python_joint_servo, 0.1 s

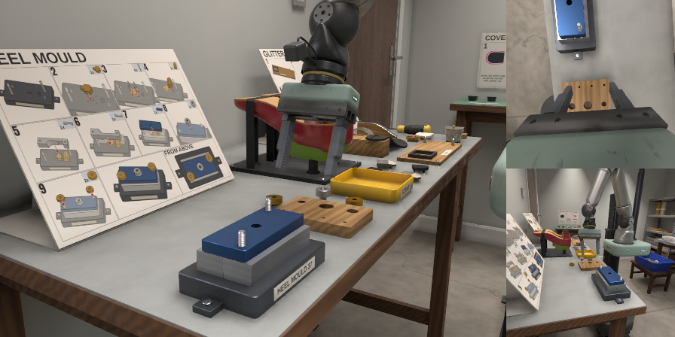R joints 75 20 14 130 37 24 85, 297 -340 894, 37 -1 -93, -1 -100 1, 70. Torso joints 498. Camera 919 -36 1060, -82 -52 -24, -54 84 -1
arm.servo_j([1.313, 0.356, 0.244, 2.266, 0.652, 0.417, 1.476])
arm.gripper.move(0.070)
torso.move(0.498)

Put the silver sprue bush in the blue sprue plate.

arm.servo_j([1.401, 0.331, 0.192, 2.299, 0.625, 0.467, 1.376])
